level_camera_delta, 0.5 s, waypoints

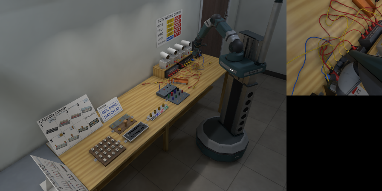R 551 1106 2251, 33 68 66, -61 68 -40, 0, tips 18 35 106, 19 56 107, 6 45 63. Base. Camera 1243, -4 59 81, 100 6 0

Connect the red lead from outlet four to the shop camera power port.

R455507538499485497499t503515492i502487492m500500500 B500500500
